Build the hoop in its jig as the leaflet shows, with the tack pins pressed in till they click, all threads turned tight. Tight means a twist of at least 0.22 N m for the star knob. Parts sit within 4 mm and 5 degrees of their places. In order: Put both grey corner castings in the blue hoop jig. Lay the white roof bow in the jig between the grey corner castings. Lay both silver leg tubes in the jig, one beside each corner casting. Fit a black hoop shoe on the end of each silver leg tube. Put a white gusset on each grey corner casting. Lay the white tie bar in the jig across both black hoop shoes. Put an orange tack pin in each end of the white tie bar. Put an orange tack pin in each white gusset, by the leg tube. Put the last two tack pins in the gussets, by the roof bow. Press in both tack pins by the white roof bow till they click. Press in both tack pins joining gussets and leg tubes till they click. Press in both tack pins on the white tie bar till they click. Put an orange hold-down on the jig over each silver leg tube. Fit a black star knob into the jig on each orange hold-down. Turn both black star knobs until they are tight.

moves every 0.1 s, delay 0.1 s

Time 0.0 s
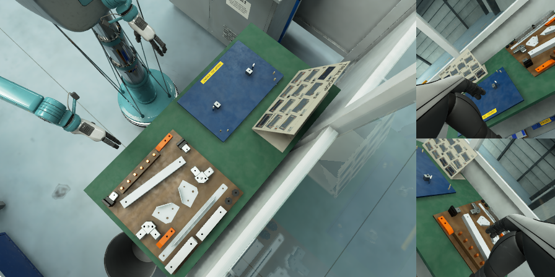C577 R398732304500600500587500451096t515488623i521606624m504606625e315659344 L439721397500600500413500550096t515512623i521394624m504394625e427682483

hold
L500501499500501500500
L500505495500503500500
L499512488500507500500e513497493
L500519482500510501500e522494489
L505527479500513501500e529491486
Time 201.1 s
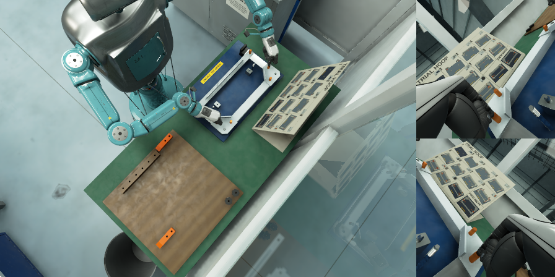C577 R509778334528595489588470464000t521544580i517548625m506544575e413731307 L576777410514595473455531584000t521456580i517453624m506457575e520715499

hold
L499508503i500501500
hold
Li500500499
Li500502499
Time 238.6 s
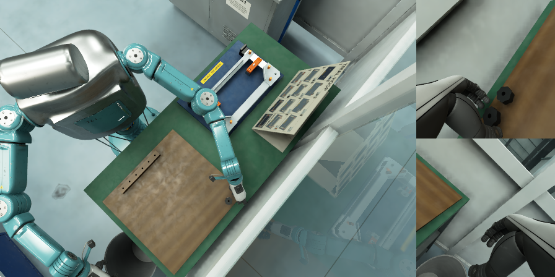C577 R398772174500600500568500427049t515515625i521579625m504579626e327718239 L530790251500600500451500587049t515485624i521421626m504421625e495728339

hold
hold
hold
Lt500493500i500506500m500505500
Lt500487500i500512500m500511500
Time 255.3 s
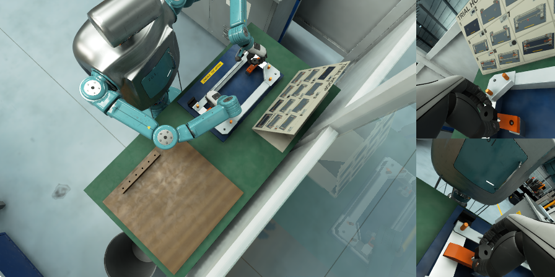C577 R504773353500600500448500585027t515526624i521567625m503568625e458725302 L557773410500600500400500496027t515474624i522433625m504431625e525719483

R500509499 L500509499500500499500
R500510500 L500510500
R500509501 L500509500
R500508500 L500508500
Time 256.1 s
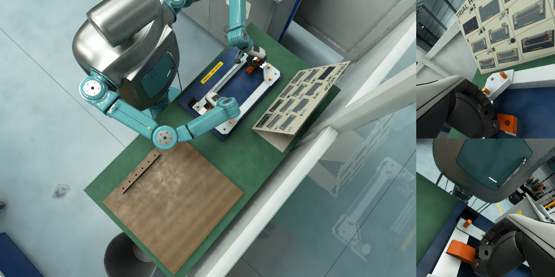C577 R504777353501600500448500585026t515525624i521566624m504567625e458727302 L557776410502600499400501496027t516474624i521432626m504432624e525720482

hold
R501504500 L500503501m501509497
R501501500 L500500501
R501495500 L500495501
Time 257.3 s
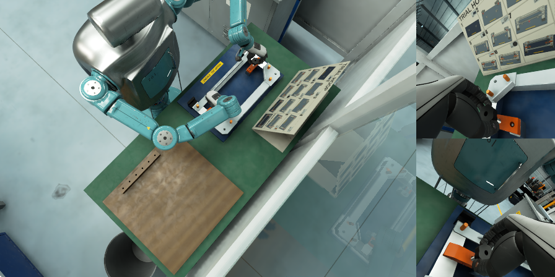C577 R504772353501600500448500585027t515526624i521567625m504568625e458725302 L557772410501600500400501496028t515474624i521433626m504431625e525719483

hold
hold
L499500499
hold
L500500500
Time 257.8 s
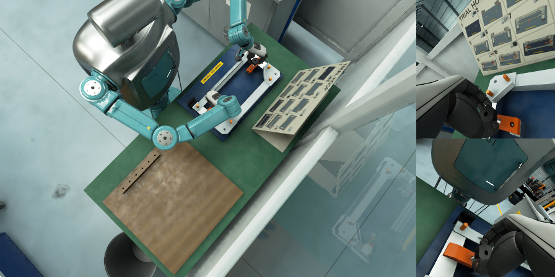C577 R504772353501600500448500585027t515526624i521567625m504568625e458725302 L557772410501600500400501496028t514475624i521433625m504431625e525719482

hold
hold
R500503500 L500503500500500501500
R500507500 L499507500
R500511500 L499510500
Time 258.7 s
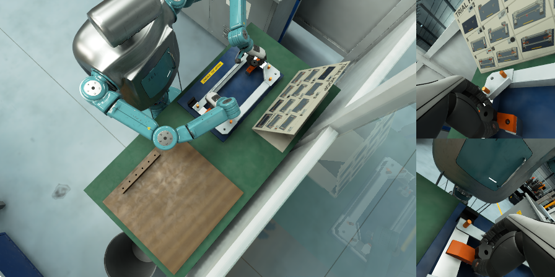C577 R504777353501600500448500585027t515526624i521567624m504568625e458727302 L557777410500600500400500496028t514474624i521433625m504431625e525721482

Rt501524493i500487497m501491498 Lt504475492i499516495m500509497
Rt501522494i499488497 Lt503477493i499515496
Rt501517496i499489498m500491497 Lt503481495i499512497m501508498
Ri499489497
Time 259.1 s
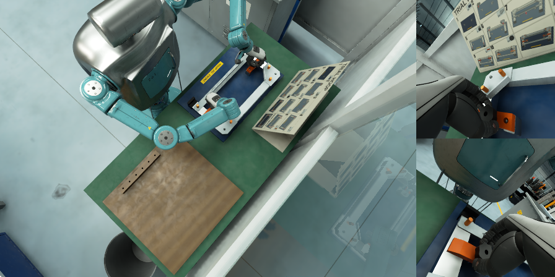C577 R504779353501600500448500585027t515527624i521568625m505569626e458728303 L557778410500600500400500496027t515474624i522432626m504431625e525721482

Lt503479493i499515495m501509497
R499499499500507500500t501517495e496498493 L499500499500506500500t503475491i499518494m500510496
R499499500500518500500t502518494m501490496 L499500499500518500500t503473491m500511496
R499500500500532500500 L499500500500533500500t503476493i499516496m501509497
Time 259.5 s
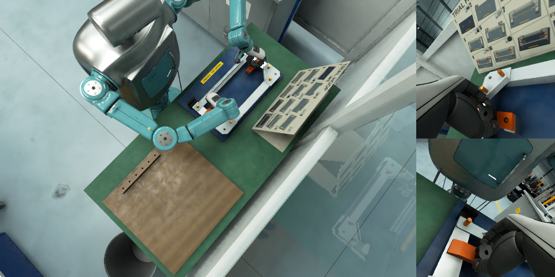C577 R504779353500600500458501591027t514527624i521567625m504569626e456728300 L557778410500600500400500508026t515474624i522433625m503431625e523720485

R499500500501545500500t503521493i499487496m500489496e471505466 L498500500500545500500t503479494i499514496
R499499500501549500500t503524493i499485496m500489496 L498500500500548500500t503478493m501509497
R500499500501546500500t503525492i499484495m500488496 L498500500500545501500t502475492i498516495m501510497
R500499500501542500500m501488495 L499499501499541501500t502474491i498517494m501511496
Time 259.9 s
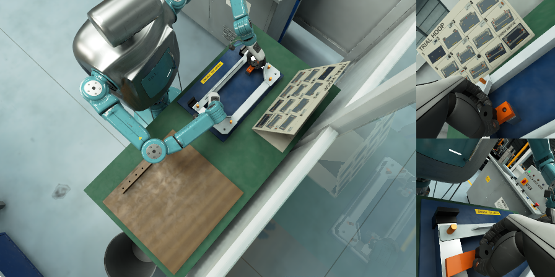C577 R504779354500600499515501599026t515527624i521567625m504569626e447730290 L556778411500600501421499561026t516473624i522433626m504431625e517715493

R500499500501539499500 L499499501499538500500
R500500499500537499500e486504491 L500499501500537499500
R500500499500537500500 L500499501500537500500
R500500499500539500500 L501499501500539500500
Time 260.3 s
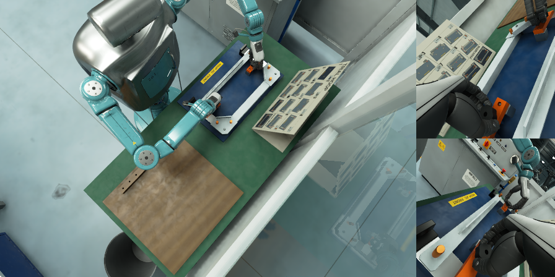C577 R504779354500600499565500576026t515528624i521568625m504570626e440730284 L556778411500600501465499594026t517473624i521434625m504432625e515713495

R500500499500542500500 L501499501500542500500
R500500499500546500500 L501499501500545500500
R501500499500550500500 L501499501500550500500e522510470
R501500499500554499500 L501499500500553500500t498474491
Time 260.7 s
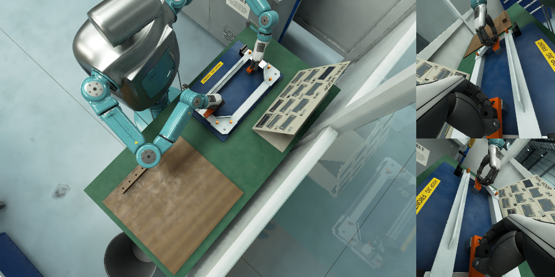C577 R505779355499600500597501523026t516528624i521568625m504570626e440736287 L557778412500600500527500596025t518473624i521433625m504432625e521716489

R501500499499556499500 L502499500500555500500
R501499499499554500500e526515543 L502499500500554499500
R501499498499549500500e526502537 L502499499501549499500
R500500499500545500500e531475526 L502499499501545499500
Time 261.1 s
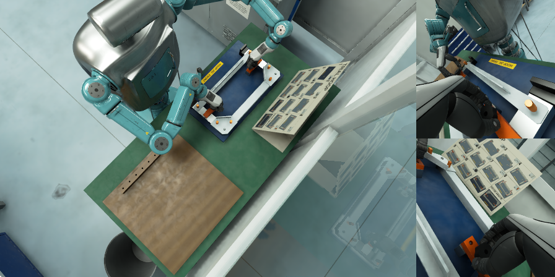C577 R505779355500600500581500441026t517528624i521568625m505569625e452744305 L557778412500600499591500542025t518473624i521433625m504432625e532721468

R500500499500546500500e539446521 L502499499501546499500
R500500498499550501500e538438527 L502499498501551499500t497475491e511494463
R500499497499548501500e527453530 L502499498501548500500e509485467
R500499498499539500500t500522492i499484495e515472525 L502499497501539500500t498476492i499517495m500509497e506483476
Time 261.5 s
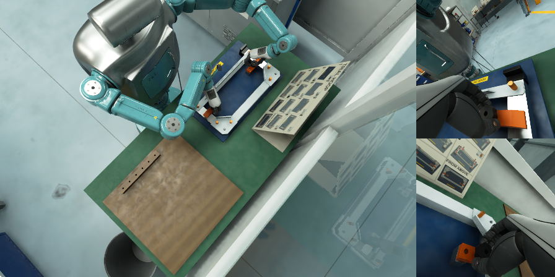C577 R506779354500600500532500405026t517527624i521568625m505569625e463727313 L558779412500600499598500482025t518473624i521433625m504432625e536721457

R499499498500525500500t500511497i500492498m500495498e508486515 L501499498501525499500t498488497i500508498m500505498
R499499499500511500500t500501500i500501500m500501500 L501499498501512499500t501500500i500501500m500501500
Rt500499500 Lt501501500i500499500m501500500
Ri500502500m500502500 Lt500502500i499499500m500499500
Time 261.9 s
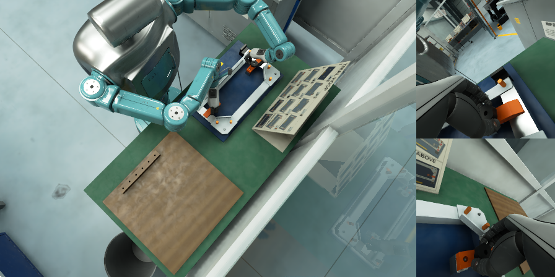C577 R506779354500600500502500400029t517525624i521568625m504570625e467719320 L558778412499600499588500453028t518473624i522431626m504430626e537717451

Rt500499500i500502500m500502500 L500499499t499503500i499499500m500499500
Rt499498500i500503500m500504500 Lt499504500i499498499m500498499
Rt499493500i499507500m500505500 Lt498507500i499494499m500494499
Rt498493500i500505500 Lt498506500i499494499
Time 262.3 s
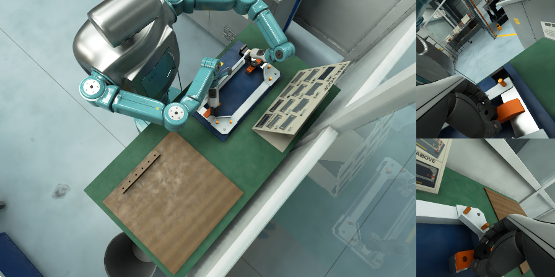C577 R506779354500600500502500400034t517523624i521572625m504573625e467719320 L558778411500600500588500453034t518477624i521428626m504428625e537716450

Rt498496500 Lt498504500m500497500
R500500500500497500500t499499500 L500500501500496500500i500499500
R500500500500486500500e497502492 L500500501500485500500t499501500i500501500
R500500500500473500500e493505483 L500500501500472500500
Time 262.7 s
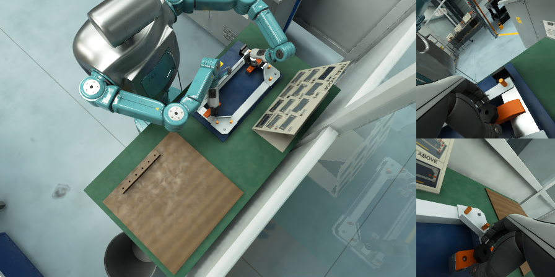C577 R506779354500600500506500400043t515518624i521576625m504576625e467719319 L558778411500600499591500458043t516482624i521423625m504424625e537716450

R499501501500459500500e489508474 L499501501501458500500e496499522
R499501502500451500500e484510466 L498500502500449500500
R499500502500448500500e480506462 L498499501500446500500
R499499501500447500500 L498500501500445500500
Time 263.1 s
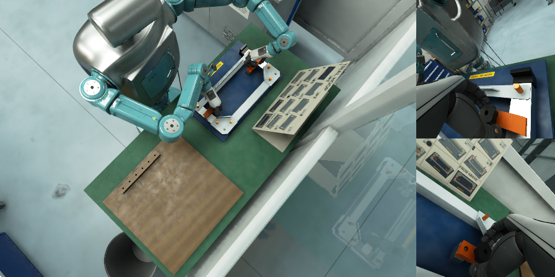C577 R506779354500600500563500422043t515518624i521576625m504576625e463722309 L558778412500600500598499520043t516482624i521424625m504424625e536716459

R498500500500447500500 L498500500500444500500
R498500500500447500500e473482460 L498500500499444500500
R498500500501447500500 L498500500499445500500
R498500499501448501500 L499499500499446500500
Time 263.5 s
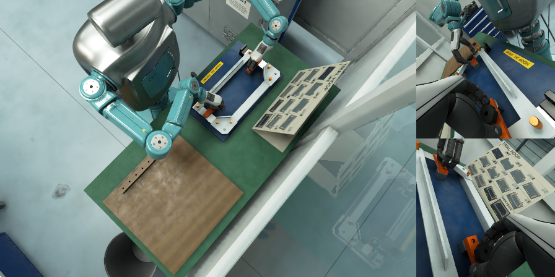C577 R505779355500600499600500500043t515518624i521576625m504576625e450716289 L557778412500600501544499590043t516482624i521424625m504424625e525714483

R499500498501453501500e482477480 L499500499499451500500
R500500498501458501500 L499500499499456499500
R500499499501462501500 L499500499499461499500
R501499499501467500500 L499499499499465500500
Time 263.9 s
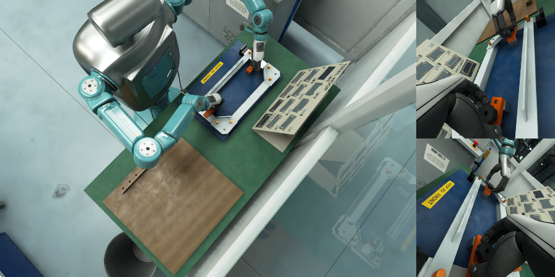C577 R504779354500600499584501555043t515518624i521576625m504576625e445709284 L557778412500600501485499599043t516482624i521424625m504424625e518712492

R502499498501471500500 L499500498500468500500
R502500498500471500500e501509501 L499500499500469500500
R502500499500467500500e500535500 L500500499500466500500
R500500500500463500500e501548504 L501500499500462500500
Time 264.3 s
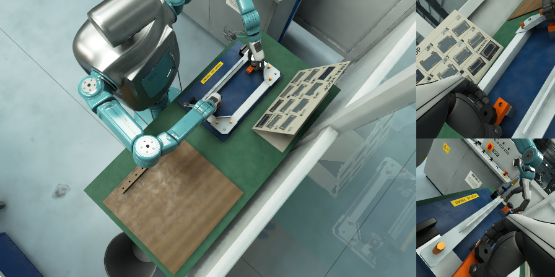C577 R504779354500600499551501586043t515518624i521576625m504576625e446705284 L556778411499600501441499581043t516482624i521424625m504424625e515711495

R500500499501460500500 L502500498499458500500
R500500498500454500500 L502499499499452499500e518506478
R501500499500449500500 L502500499500447499500
R502500499500447500500 L503499499500445499500
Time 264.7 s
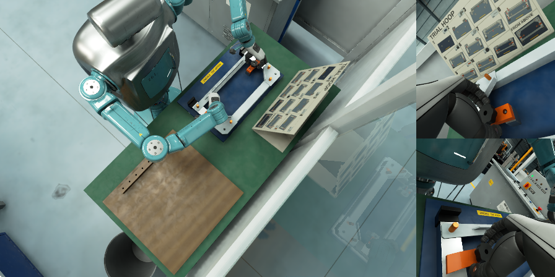C577 R504779353500600500491500600043t515518624i521576625m504576625e450720289 L557778411499600500404499528043t516482624i521424625m504424625e520713491

R502501499499446500500 L502500499500444500500
R502501499499446499500 L501500500501444500500e525511451
R502500500499450499500t500504500i500496500m500496500 L501500500501448501500t499497500i500503500m500503500
R502500499498459499500t500510500i500491500m500490500 L501500500501457501500t499491500i500509500m500509500
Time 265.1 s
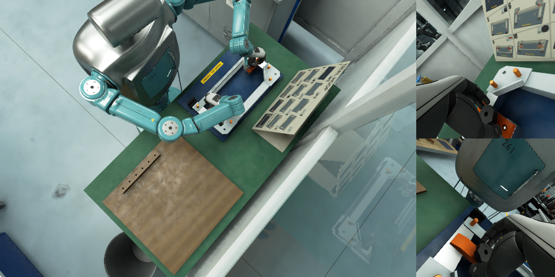C577 R505779353500600502423499564043t515518624i521576625m504576625e462721308 L558778411500600499413500450043t516482624i521424625m504424625e530719473

R501500499498470499500t500503500i500499500m500499500e512492529 L500501500501469501500t500489500i500511500m500511500e509500474
R501500500498484500500t500510498i499495499m500497499 L500501500501484500500t500495500i500502500m500501500
Rt501519495i499489497m500495498 Lt501487497i500506499m500502499e503493494
Rt502528491i499482495m500490497 Lt502478493i500512496m500506497
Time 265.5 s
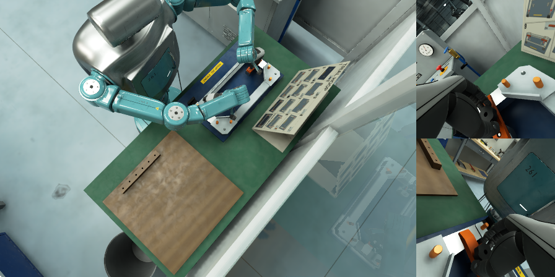C577 R505779353499600501406499533031t516525624i521570625m504571625e468719321 L558778411500600499438500422030t515475625i521431625m504430625e534719462

Ri500485496 Lt503476492i500515496m500508497
R500500500500501499500m500491497 L500499501t503475492i499516495m501511497e501495499
R500500500500505499500i499485496 L500499501500504500500t502478493i499514496m501509497
R499499500500515500500t501521494i499488497m500493498 L499499501500515500500i499514496
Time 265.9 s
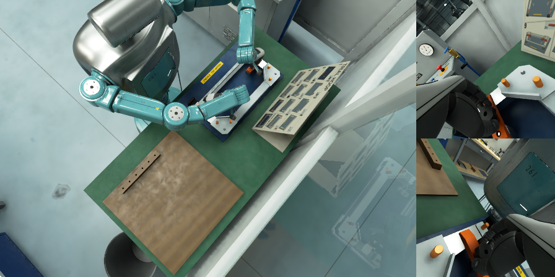C577 R505779353500600501406500534027t516527624i522568625m504569625e468719320 L558778410500600500437500422026t516473624i521433625m504431625e535718461

R499500500500527500500t501517495i499490497m500494498 L499499500500528500500t501483495i500510497m500507498
R499500501500540500500e484504463 L499500500500540500500t501481494i500512497
R499500501500549500500 L498500500500549500500t501478493i499513496m500508498
R499500501500552500500e471503452 L498500501500553500500t501475491i499515495m501509497
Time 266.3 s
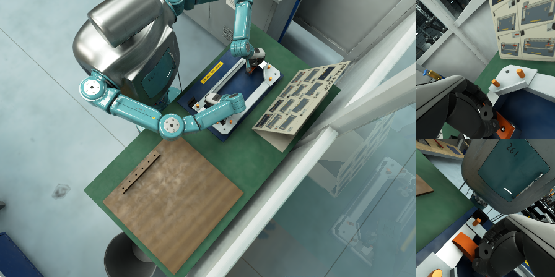C577 R505779353500600500431500572027t515527624i521568625m504569625e464721310 L557778410500600500409500458026t516473624i522433625m504431625e532716469

R499500502500553500500t502518495 L498500501500554500500
R500500502500553500500t502520494i499489497m501493498 L499500502500554500500
R500500501501552500500t502523493i499487497m501492498e471491466 L499500502500552500500
R501500501501546499500t503525492i499485496m500491498e478482474 L499500502499546500500
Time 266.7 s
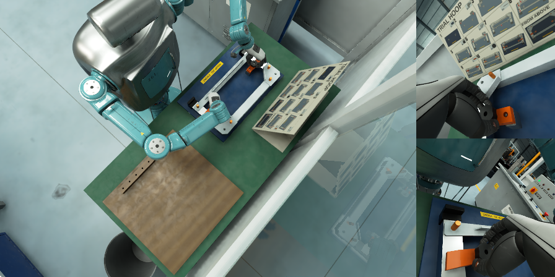C577 R504779353500600499501501600027t515526624i521568624m504569625e451721292 L557778411500600501406499534025t516473624i521433625m504431625e522712487

R501500501501541500500t503525491m500491497e487475483 L499500502499541501500
R501500501500538500500 L500500502500538501500
R501500501500536500500e494491494 L500500502500537500500
R500500501501535500500e491517495 L501500502499536500500
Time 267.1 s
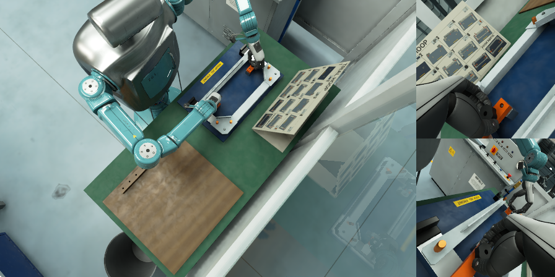C577 R504779354500600499557501582026t516527624i521568625m504569625e445712284 L556778411499600501442499581025t516472624i521433625m504431625e516710495

R501500501501536500500 L501500502499536500500
R502500501500538500500 L501500502500537500500
R502500501499539500500 L501500502500538500500
R502500500500542500500 L502500501500542500500
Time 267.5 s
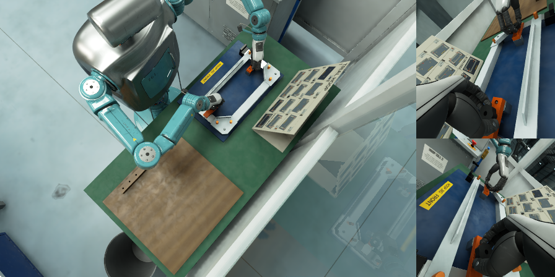C577 R504779355500600500591500541026t515527624i521568625m504569625e443719283 L556778412500600501491499600025t516472624i521432625m504431625e518710493

R503500500500548500500 L502500501500548500500
R503500500500552500500 L502500501500552501500t500477492i499516495m500511496
R503500499500553500500e527517538 L502500501500554501500e526504458
R502500499499554500500 L502499500500554500500
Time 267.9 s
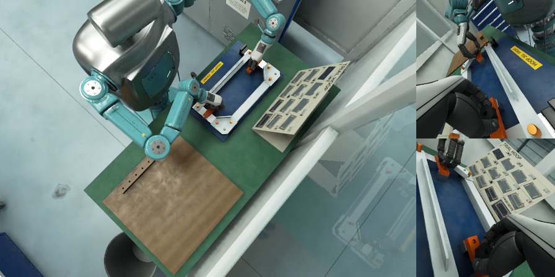C577 R505779355500600501596500472026t515527624i521567625m504569625e450728292 L557779412500600500558500581025t516472624i521433625m504431625e526713482

R502500499499554501500e528501543 L502499500500554500500
R502500499499553501500e527488540 L502500499501553500500e517499453
R501500498499553500500e526472537 L502499499501553500500
R501500498499547500500e521469531 L502499499501548500500
